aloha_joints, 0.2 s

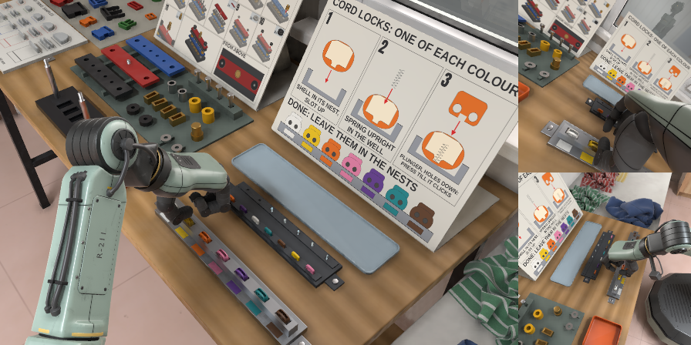R joints -22 16 108 -27 -95 38, 620 132 47, 1 0 -100, 90 -43 1, 3, tips 22 40 129, 24 72 131, 8 53 90, -14 49 80. Torso joints 585. Base. Camera 162 -255 713, 62 36 -70, 49 -87 -1
[-0.381, 0.272, 1.884, -0.464, -1.664, 0.664, 0.03, 0.022, 0.040, 0.129, 0.024, 0.072, 0.131, 0.008, 0.053, 0.090, -0.014, 0.049, 0.080, 0.585, 0.000, 0.000, 0.000]

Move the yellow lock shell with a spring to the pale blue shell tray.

[-0.408, 0.265, 1.889, -0.477, -1.686, 0.694, 0.03, 0.022, 0.041, 0.129, 0.024, 0.072, 0.131, 0.008, 0.053, 0.090, -0.014, 0.049, 0.080, 0.585, 0.000, 0.000, 0.000]
